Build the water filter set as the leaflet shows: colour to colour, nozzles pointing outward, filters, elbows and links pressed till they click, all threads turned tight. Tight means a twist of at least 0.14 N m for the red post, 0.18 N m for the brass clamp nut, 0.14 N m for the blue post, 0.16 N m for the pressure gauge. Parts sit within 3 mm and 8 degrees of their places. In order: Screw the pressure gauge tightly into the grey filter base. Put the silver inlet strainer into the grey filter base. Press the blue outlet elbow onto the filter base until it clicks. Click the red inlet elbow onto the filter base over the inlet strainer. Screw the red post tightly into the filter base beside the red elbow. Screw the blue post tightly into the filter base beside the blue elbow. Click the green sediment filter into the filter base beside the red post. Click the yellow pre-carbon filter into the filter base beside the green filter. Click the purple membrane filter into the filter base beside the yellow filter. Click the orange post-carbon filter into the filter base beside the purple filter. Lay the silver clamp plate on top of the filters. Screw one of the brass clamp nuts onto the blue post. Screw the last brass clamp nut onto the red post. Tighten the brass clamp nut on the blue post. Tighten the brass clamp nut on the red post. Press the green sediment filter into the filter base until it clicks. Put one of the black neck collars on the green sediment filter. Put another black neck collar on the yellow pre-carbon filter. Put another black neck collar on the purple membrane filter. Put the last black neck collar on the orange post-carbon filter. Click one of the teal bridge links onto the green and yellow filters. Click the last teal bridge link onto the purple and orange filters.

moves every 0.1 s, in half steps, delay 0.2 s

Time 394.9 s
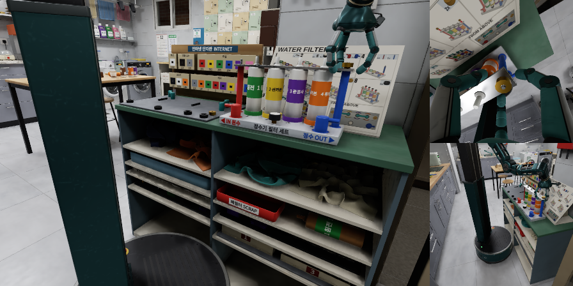C521 R590505422500600500485500401058t500463652i532519653m468519653e521449404

hold
hold
hold
hold
R493500505
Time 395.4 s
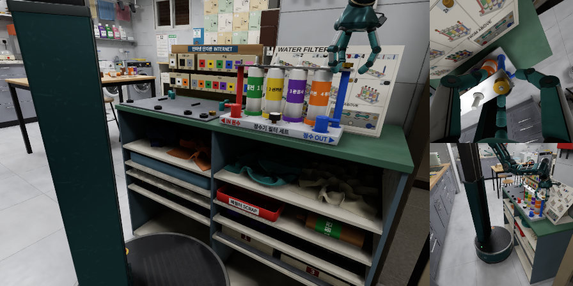C521 R590505422500600500485500401058t500463652i532519653m468519653e522448404

R487500508
R487500508
R493498505
R495500503
hold
hold
